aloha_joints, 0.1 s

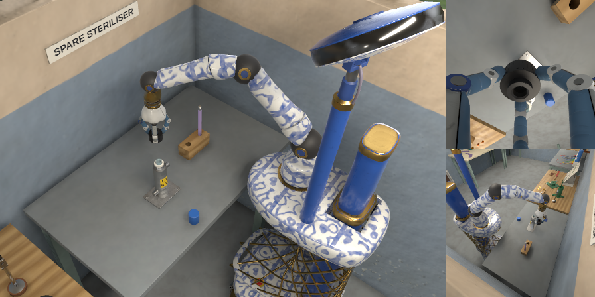R joints -8 41 26 73 -18 69 -158, 572 219 242, 1 0 -100, -97 -22 -1, 45, tips 0 -31 146, 26 15 146, -27 15 147. Torso joints 564. Base. Camera -307 1059 1462, 38 -56 -73, -80 -59 4
[-0.142, 0.722, 0.445, 1.279, -0.318, 1.199, -2.765, 0.32, 0.000, -0.031, 0.146, 0.026, 0.015, 0.146, -0.027, 0.015, 0.147, 0.564, 0.000, 0.000, 0.000]

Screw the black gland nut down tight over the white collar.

[-0.193, 0.669, 0.486, 1.345, -0.320, 1.195, -2.759, 0.21, 0.000, -0.018, 0.142, 0.010, 0.005, 0.140, -0.008, 0.005, 0.139, 0.564, 0.000, 0.000, 0.000]
